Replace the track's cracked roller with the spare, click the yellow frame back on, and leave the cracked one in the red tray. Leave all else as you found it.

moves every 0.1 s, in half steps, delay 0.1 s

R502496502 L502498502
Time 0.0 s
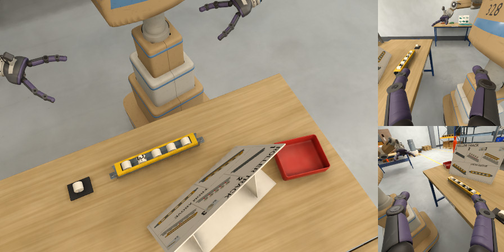C562 R389692397595531493488516402126t500426646i500574647e326655461 L515694458413529460458498591126t500575646i500426647e577686539

B503500495
B511500481
B522500463
R502500498 B532500448
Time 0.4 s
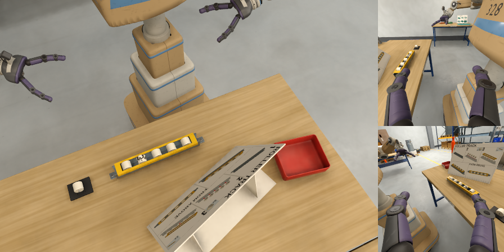C562 R385692398594531488482515403126t500426646i500574647e326655464 L514694451411529465463498593126t500575646i500426647e581686528

B537500439
R502498498 B538500436
L499498504 B536499439
B530500449
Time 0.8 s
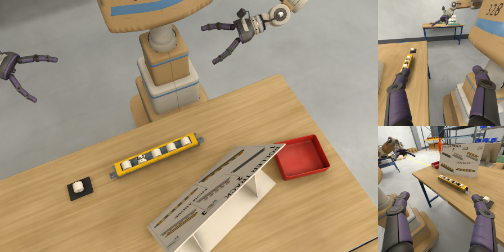C562 R375692397591531471466516407126t500426646i500574647e328655474 L511694427406529482480497598126t500575646i500426647e591686492

B521500465
B510500484
hold
hold
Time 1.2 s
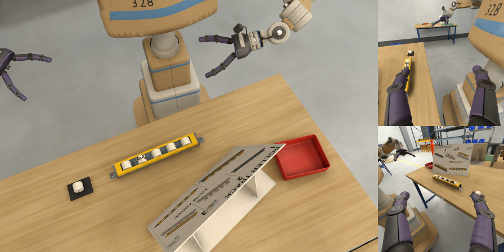C562 R371692399589531466460516410126t500426646i500574647e329655478 L509694420405529488486497599126t500575646i500426647e593686479

hold
hold
hold
hold
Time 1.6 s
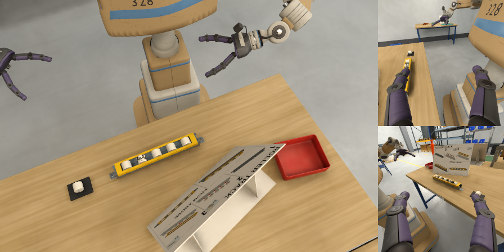C562 R371692398589531466460516410126t500426646i500574647e329655477 L509694420405529488486497599126t500575646i500426647e593686479

hold
R520494484494502509500t500505500i500494500 L489500485500498498500t500495500i500506500
R539494461488502518500t500512500i500488500 L475504464501496494500t500488500i500512500
R553492444484504525500 L463506443502494492500t500488500i500512500
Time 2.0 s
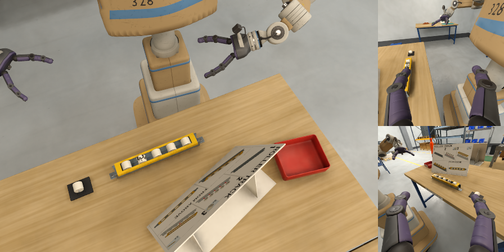C562 R375692394587535464459510409120t500431646i500568647e329657476 L506695416406531487485497599121t500569646i500432647e590687475

R558492437482506529500t500510499i500490499 L459506434500490490500t500490500i500511500
R561492435479506530500t500507500i500489500 L455506431500490490500t500493500i500511500
R563490436479506530500t500506500i500489500 L452508428501490488500t500495500i500511500
R563490436479506530500t500505500i500488500 L452508428502490488500t500495500i500511500
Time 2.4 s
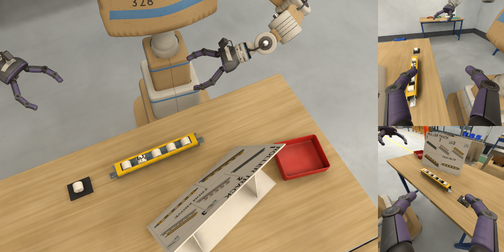C562 R386691380577547456456489411095t500442646i500554647e328658468 L497697401409537482480497598095t500558646i500446647e582686461

R565492434479506532500t500506500i500496500 L450508428502488488500t500494500i500504500
R565492434479508530500t500507500i500495500 L450508428500488490500t500493500i500504500
R563492436479508530500t500508500 L452506428500488490500t500492500i500503500
R565492436479506532500t500504501i500487500 L452506427501488488500t500500501i500507500
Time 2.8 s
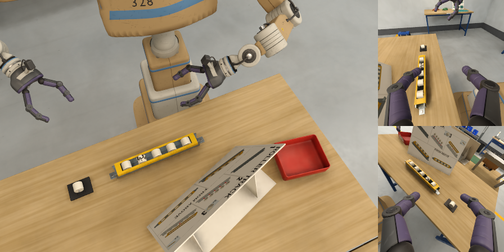C562 R399691365563556446457467416080t500450646i500548647e327653452 L486699385413544477473497596082t500550646i500452647e571682448

R565492436479506530500t500500499i500498500 L452506427501488488500t500489500i500525497
R565492434479506530500t500501500 L450508426501488488500t500499500i500501500
R565492434479506532500 L450508426501488488500t500498499
R565492434479506532500t500502500e561462386 L452506428501488488500
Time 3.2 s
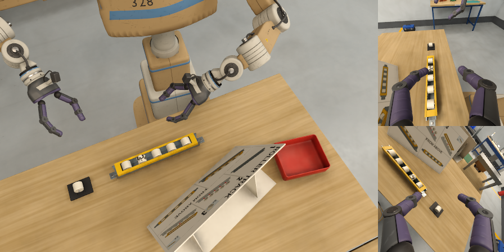C562 R412690351548560436465447423075t500452646i500545647e334646429 L475702369419551472466498594069t500546647i500460647e557674436

R565492436479506530500e572458393 L455506433500490490500
R557492445480506526500i500501500 L461504443500492492500
R546494455483504523500 L469502455500492492500
R527494477491504514500 L484498478
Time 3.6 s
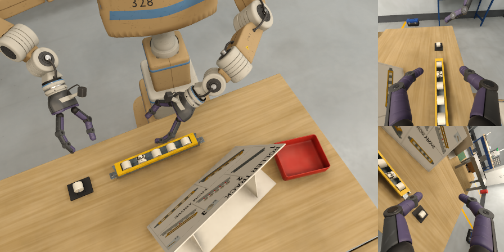C562 R423690338535559427474432432075t500453646i500546647e347639410 L467704356424557468461499592076t500547646i500455647e541663429

R511496494 L495496495
hold
L503498505500498500500
hold
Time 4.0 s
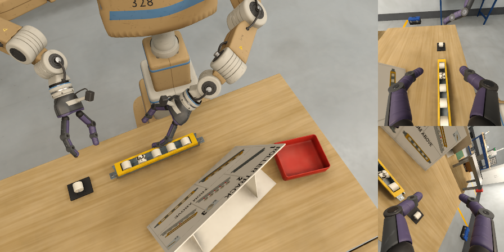C562 R424689337532559426475430433075t500453646i500546647e350638408 L466704355425557467460500592076t500547646i500455647e539662429

hold
R503494505 L502496509
L504494511
hold
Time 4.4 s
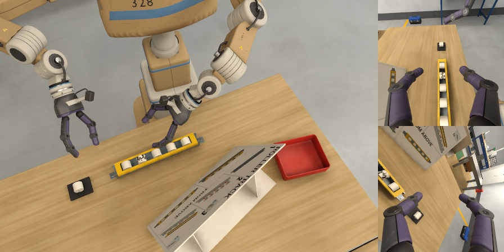C562 R424689337532559426475430433075t500453646i500546647e350638408 L467704355425558467459500591076t500547646i500455647e540663429

hold
hold
R502498502 L501498506
R501508504e498532498 L501508506e490510498
R501524504e496564497 L501524504e486528499
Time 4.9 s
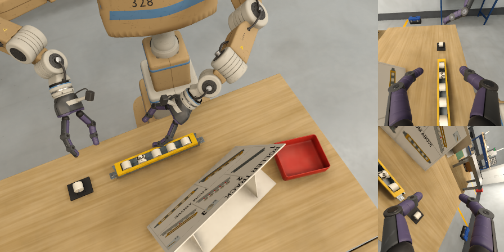C562 R424690337532559426475430433075t500453646i500546647e350640408 L467704355425557467460500591076t500547646i500455647e540664429

R502540502e499580496 L501540504e484544499
R502548502e501584496 L501550504e484550499
R502546502e500578498 L503548505e488550499
R501544504e500572498 L501544506e490548498
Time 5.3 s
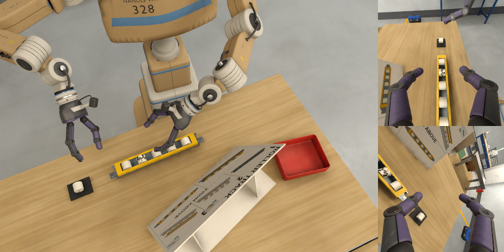C562 R424700337532559426475430433075t500453646i500546647e350657407 L467715355425558467460500591076t500547646i500455647e538675429

R501542504e500566498 L501542506e492546498
R501540504e503564496 L501540506e492544498
R502538502e503564496 L503540507e492544498
R504534503e503560496 L503534507e492538498
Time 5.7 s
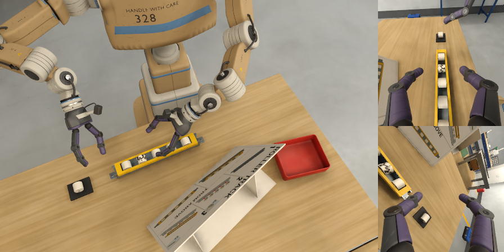C562 R424710337532559426475430433075t500453646i500546647e350670407 L466724355425557467460500591076t500547646i500455647e537686430

R504530503e503550496 L501528504e495532497
R501530504e505556495 L501530504e495536497
R502524502e508560493 L501526506e495540497
R502514502e508550493 L501514506e493528496
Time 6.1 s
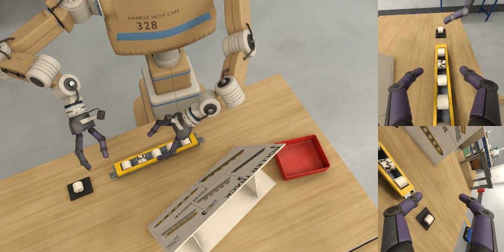C562 R424717337533559426475430433075t500453646i500546647e351682406 L467731355425558467460500591076t500547646i500455647e537695429

Re505524495
R503496505
hold
hold
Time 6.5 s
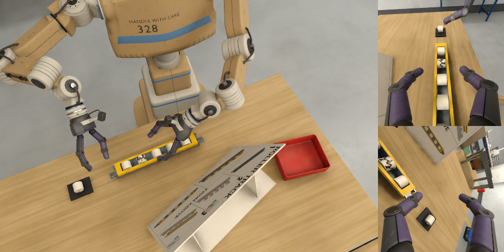C562 R424717337532559426475430433075t500453646i500546647e351685406 L466731355425557467460500591076t500547646i500455647e536696429

R502498502497496504500 L503504505t500499500i500501500
R502498502489482522500 L501522506t500495500i500505500
R501496504480464545500 L501544506
R501496504472450564500 L501552506i500505500
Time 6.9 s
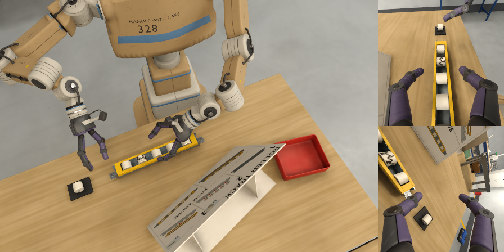C562 R424717337533559426495423437075t500453646i500546647e351685406 L466736355425558467460500591069t500543646i500458647e536698430

R502496502468442575500 L501548506t500495500i500505500
R502496502465436578500 L501540504i500505500
R502496502465436578500 L501532504t500495500i500505500
R501498504465436580500 L501518506t500495500i500505500
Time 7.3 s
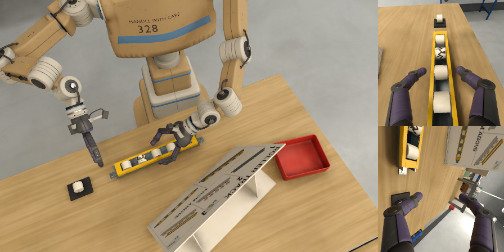C562 R424717337533559426561427469075t500453646i500546647e351684406 L466746355425557467460500592059t500539646i500463647e534700430

R501496504465438578500 Lt500495500i500505500
R504496503465436580500 Lt500495500i500505500
R502496502465436580500 Lt500495500i500505500
R502498502465438578500 Lt500495500i500505500
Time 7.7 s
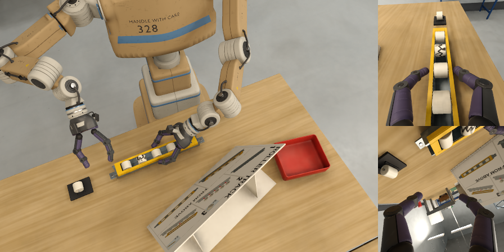C562 R424717337533559426594472519075t500453646i500546647e351683406 L466747355425557467460500591048t500533646i500468647e534701431

R501496504465436580500 Lt500495500i500506500
R501496504465438578500e502490498 Lt500495500i500506500
R502496502465436580500 Lt500494499i500509498
R502496502465436580500 Lt500482494i500527490
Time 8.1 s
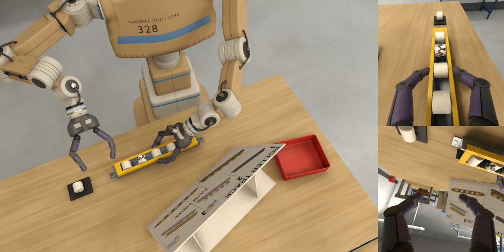C562 R424717337532559426573534559075t500453646i500546647e351681406 L466747356425557467460500591041t500529647i500471647e534702431

R502496502465436580500 Lt500470488i500542479
R501496504463436580500 Lt500467485i500547475
R501496504463436580500 Lt500466485i500547475
R501496504465436580500
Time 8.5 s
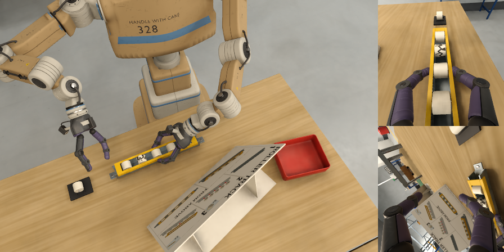C562 R424717337532559426510576565075t500453646i500546647e350681406 L466747355425558467460500591038t500527646i500473646e534701431

R502496502465436580500 Lt500467485
R502496502465436580500
R502496502465438580500e500490498
R503496505465436580500
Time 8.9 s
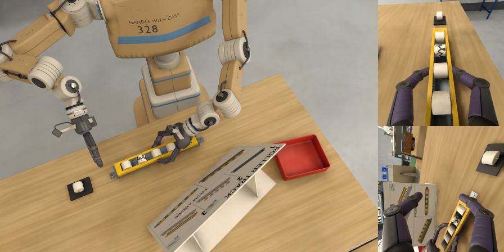C562 R424717337532559426440573533075t500453646i500546647e350679406 L466747355425557467460500591038t500527646i500473646e534701431

R503496505465436578500
R501498504465436580500
R502496502465436578500
R502496502469442571500
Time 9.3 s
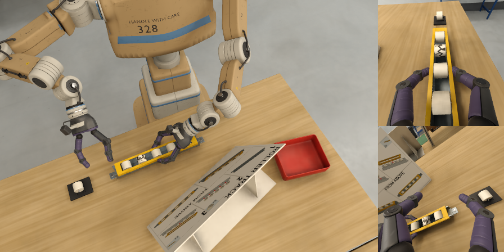C562 R424717337532559426406529482075t500453646i500546647e350678406 L466747355425557467460500591038t500527646i500473646e534701431

R502496502473454558500
R501496504485472534500
R503496505493490513500
hold
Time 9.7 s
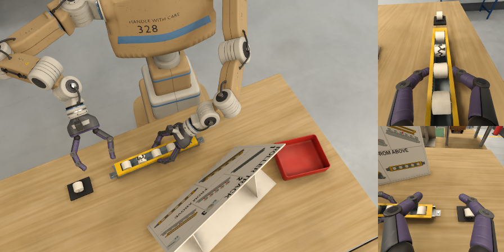C562 R424717337532559426408500460075t500453646i500546647e350678406 L466747355425557467460500591038t500527646i500473646e534701431

R502496502500500500500
R502496502
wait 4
R503496505
hold
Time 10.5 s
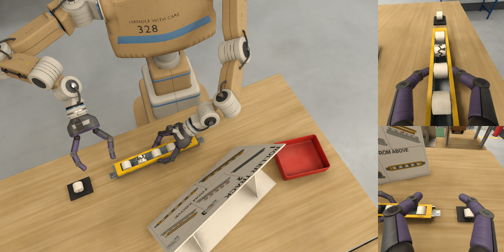C562 R424717337532559426408500460075t500453646i500546647e350678406 L466747355425557467460500591038t500527646i500473646e534701431

hold
hold
R502494502498500500500t500511500i500488500 L503486505
L503478505
R501496504498500500500t500512500i500488500 L503468507
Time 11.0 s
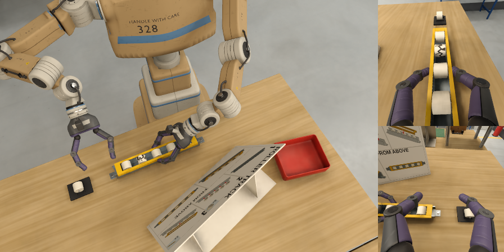C562 R424717337533558426408500460066t500458646i500541647e350678406 L466746355425557467459500591038t500527645i500473646e534701431

R505498505t500512500i500488500 L502466509
R522496513504500501500t500508500i500493500 L506450509
R540494523507500504500t500508498i500486497 L518438512
R553492528507500504500t500504500i500495500 L548448526
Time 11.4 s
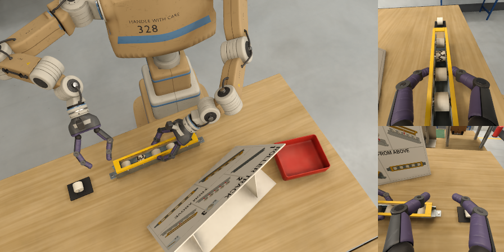C562 R427717338533559426409500460041t500471646i500529647e354677403 L467737356425557467459500591038t500527645i500473646e537700430

R557494530507500504500t500510498i500486496e559470461 L578468539
R559494531507500504500t500520494i500474490e561456462 L596484547e583526524
R559494531507500504500t500503499i500495499e564448467 L600490550e594514528
R557502530507500504500t500493502i500510503e565450473 L598492549e599502533
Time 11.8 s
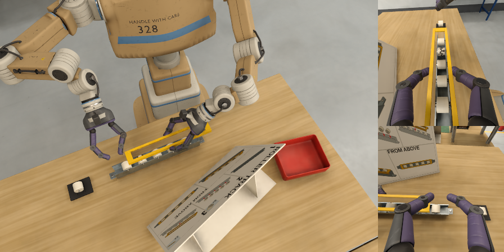C562 R439716344531564430409500459006t500486642i500509641e366669395 L483731363426558466459501591038t500527645i500473646e554706436

R551514529507500504500e564456477 L598494549e596492537
R544538524507500504500e557472481 L596492547e595482543
R537558520507500504500e551490482 L594492547e591476546
R526562514505500503500e538512486 L580494539e575474542
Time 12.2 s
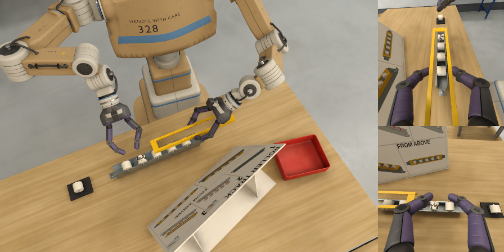C562 R449723349530568433409500459032t500475646i500524646e378663391 L504730372426558466459501591038t500527645i500473646e575704445

R516552512505500503500 L561494531e556474534
R507532508 L533496517e531480517
L511496508
hold
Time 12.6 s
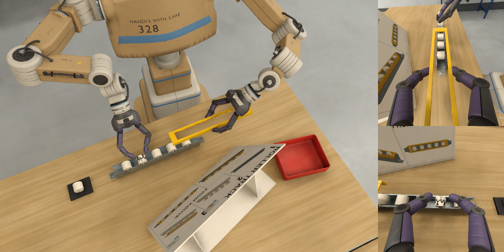C562 R452732350528571435408499460033t500475646i500525646e382666390 L514730377425557467459500591038t500527645i500473646e583701450

hold
hold
hold
L498498502
L496498499
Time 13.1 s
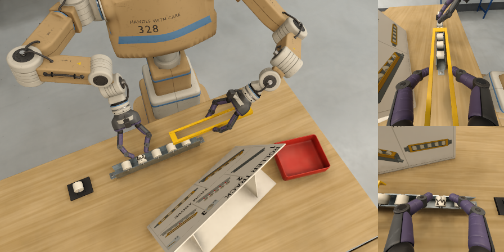C562 R452732350528571435409500460033t500475646i500525646e381666390 L514730377425557467460500591038t500527645i500473646e583701450

hold
L500496502
hold
hold
R498518502
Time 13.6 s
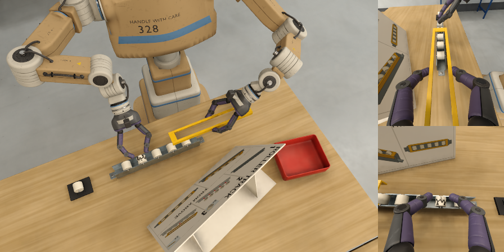C562 R452732350528571435409500460033t500475646i500525646e381666390 L514729377425557467460500591038t500527645i500473646e582701450

R498540502
R498544502
R498536502
R499530504
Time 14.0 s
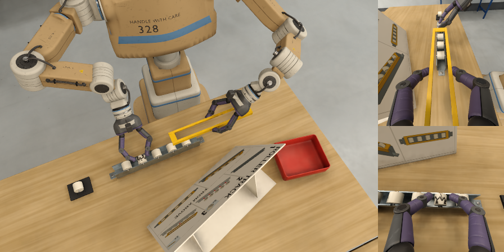C562 R451741350528571435408499460033t500475646i500525646e381672389 L514730377425557467460500591038t500527645i500473646e582701450

R499526504500500498500
R500516502
hold
hold
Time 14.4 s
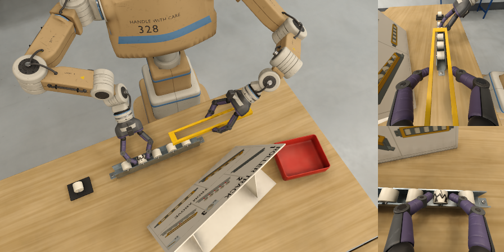C562 R451745350528571435408500460032t500475646i500524646e380675389 L514729377425557467460500591038t500527645i500473646e582701450

R499498504
hold
Ri500501501
Rt500504500i500496501
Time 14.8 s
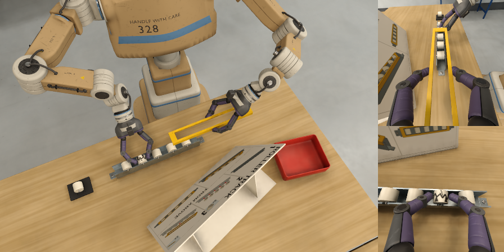C562 R451745350529571435408500460032t500475646i500524646e380675389 L514730377425557467460500591038t500527645i500473646e582701450

hold
Rt500504500i500495500
Rt500500501i500498499
Rt500504499i500493498
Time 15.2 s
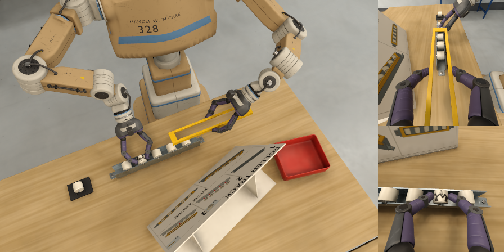C562 R451745350529571435408500460027t500477646i500521647e380675389 L514730377425557467460500591038t500527645i500473646e582701450

Rt500508498i500488496
Rt500510496i500485495
Rt500510496
Rt500511496i500485495
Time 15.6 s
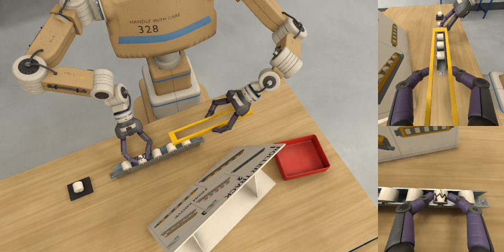C562 R451745350529571435408500460024t500479646i500520647e380675389 L514730377425557467460500591038t500527645i500473646e582701450

Ri500484495
Ri500484494
R500492502t500511496i500483494
R500478502
R500460502t500512496
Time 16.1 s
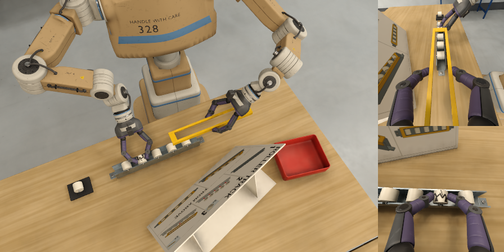C562 R451743350529571435409500460024t500479645i500520647e380674389 L514730377425557467460500591038t500527645i500473646e582701450

R494444499i500482493
R486436489
R460454465500502500500i500481493
R437474442500504500500t500513496
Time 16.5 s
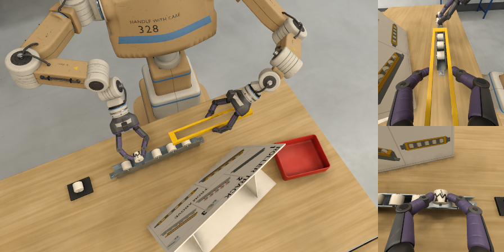C562 R448733347528571435408500460024t500479646i500520646e375668391 L514729377425557467460500591038t500527645i500473646e582701450

R425490431500506500500i500480493
R423494429e444510525
R425498431498504500500t500513495e454506523
R425498431498506500500e465510519
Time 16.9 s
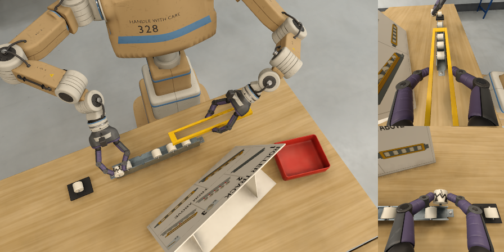C562 R432732331526571434407500463023t500479646i500520647e363669397 L514729377425557467460500591038t500527645i500473646e582700450

R426506433e475514513
R433516439500504500500
R452540457
R476558479498502500500
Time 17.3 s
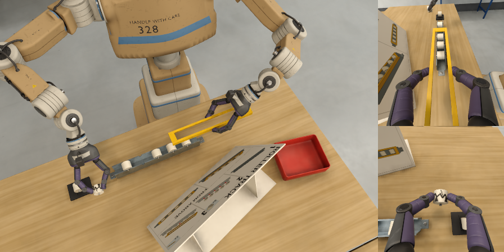C562 R418737318524571434406500466023t500479646i500520647e359673399 L514729377425557467459500591038t500527645i500473646e582701450

R493558496
R500548502
R501534504
R501526504
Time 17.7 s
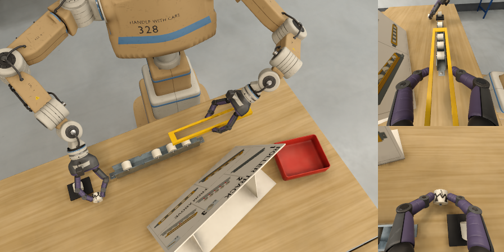C562 R417748317524571434406500466023t500479646i500520647e360678399 L514729377425557467460500591038t500527645i500473646e582701450

R501512504
R501504504
hold
hold
Rt500509497i500486495
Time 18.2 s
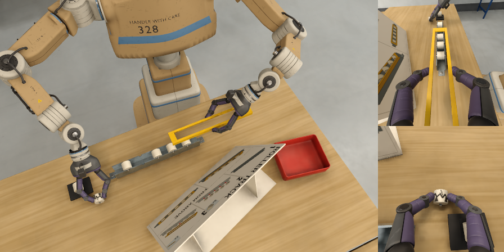C562 R417750317524571433406500466023t500479646i500520647e360679398 L514729377425557467460500591038t500527645i500473646e582701450

R502496502498500500500t500503499i500496499
Rt500499500i500501500
R502494502t500497500i500503500
R502476502t500495500i500506500
R499452504502500500500t500481500i500519499
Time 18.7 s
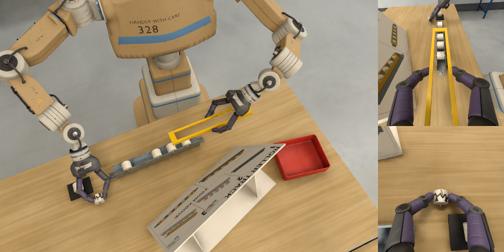C562 R417748317524570433406500466030t500476646i500523647e359679399 L514730377425557467460500591038t500527645i500473646e582701450

R492432507t500485500i500516499
R481424510i500511500
R454438523500496500500i500504500
R431460535500490500500i500501500
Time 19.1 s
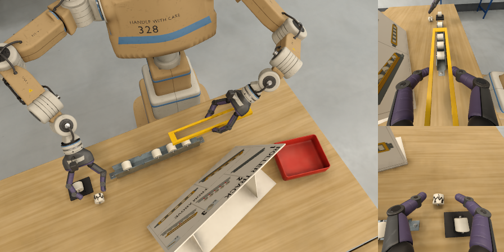C562 R412735320525570433406500465060t500461646i500538647e354673403 L514730377425557467460500591038t500527645i500473646e582701450

R424480539500490500500
R431492535500490500500
R452506525
R475518513
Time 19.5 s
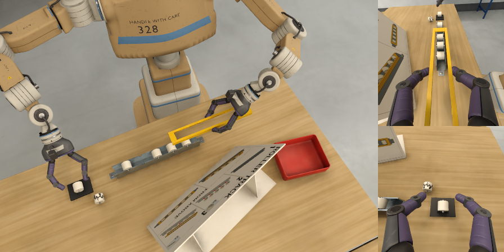C562 R399733326529570435409501459060t500461646i500538647e343674414 L514729377425557467460500591038t500527645i500473646e582701450

R492514507
hold
hold
R502496502
R502500502t500505500i500495500
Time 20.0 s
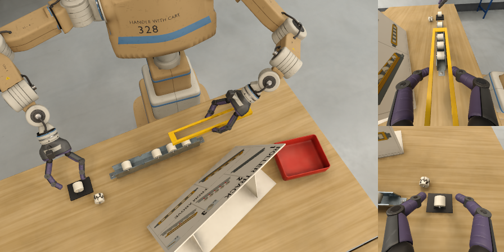C562 R397736327529570435409501459060t500461646i500538646e342675415 L514729377425557467460500591038t500527645i500473646e582701450

R502516502500500502500
R503532505t500505500i500495500
R503536505t500505500i500495500
R502534502t500505500i500495500
